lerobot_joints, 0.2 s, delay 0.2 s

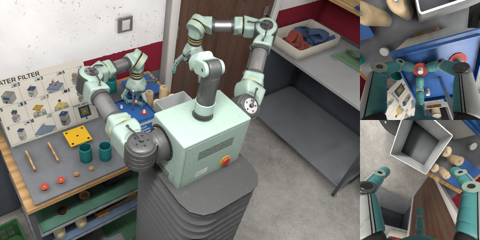R joints 130 50 -123 110 -97 98 -160, 449 -288 1112, 0 0 -100, 100 1 0, 134, tips 0 -75 146, 65 37 147, -65 37 147. L joints 94 5 -101 80 -113 97 -120, 513 -39 972, 0 0 -100, -97 -26 0, 27, tips 0 22 132, 18 -10 132, -18 -11 133. Torso joints 406. Base. Camera -574 601 2065, 56 -47 -68, -56 -82 11
{"right_j1.pos": 129.8, "right_j2.pos": 50.4, "right_j3.pos": -123.1, "right_j4.pos": 109.5, "right_j5.pos": -97.4, "right_j6.pos": 97.8, "right_j7.pos": -160.3, "right_grip.pos": 94, "right_thumb_x.pos": 0.0, "right_thumb_y.pos": -75.2, "right_thumb_z.pos": 146.3, "right_index_x.pos": 64.7, "right_index_y.pos": 37.2, "right_index_z.pos": 146.8, "right_middle_x.pos": -64.7, "right_middle_y.pos": 37.2, "right_middle_z.pos": 146.8, "left_j1.pos": 94.5, "left_j2.pos": 4.9, "left_j3.pos": -100.7, "left_j4.pos": 80.3, "left_j5.pos": -113.3, "left_j6.pos": 96.7, "left_j7.pos": -119.8, "left_grip.pos": 19, "left_thumb_x.pos": 0.0, "left_thumb_y.pos": 22.0, "left_thumb_z.pos": 132.5, "left_index_x.pos": 18.4, "left_index_y.pos": -10.2, "left_index_z.pos": 132.5, "left_middle_x.pos": -18.1, "left_middle_y.pos": -10.7, "left_middle_z.pos": 132.8, "t1.pos": 405.9, "forward.pos": 0.0, "left.pos": 0.0, "turn_left.pos": 0.0}

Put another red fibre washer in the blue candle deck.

{"right_j1.pos": 129.8, "right_j2.pos": 50.4, "right_j3.pos": -123.1, "right_j4.pos": 109.5, "right_j5.pos": -97.4, "right_j6.pos": 97.8, "right_j7.pos": -160.3, "right_grip.pos": 94, "right_thumb_x.pos": 0.0, "right_thumb_y.pos": -75.0, "right_thumb_z.pos": 147.0, "right_index_x.pos": 65.1, "right_index_y.pos": 37.4, "right_index_z.pos": 146.7, "right_middle_x.pos": -65.1, "right_middle_y.pos": 37.4, "right_middle_z.pos": 146.7, "left_j1.pos": 94.2, "left_j2.pos": 5.0, "left_j3.pos": -100.8, "left_j4.pos": 80.3, "left_j5.pos": -113.4, "left_j6.pos": 96.5, "left_j7.pos": -119.7, "left_grip.pos": 22, "left_thumb_x.pos": 0.0, "left_thumb_y.pos": 25.2, "left_thumb_z.pos": 132.4, "left_index_x.pos": 21.0, "left_index_y.pos": -11.7, "left_index_z.pos": 132.6, "left_middle_x.pos": -21.1, "left_middle_y.pos": -12.1, "left_middle_z.pos": 132.9, "t1.pos": 406.0, "forward.pos": -0.1, "left.pos": 0.0, "turn_left.pos": 0.0}
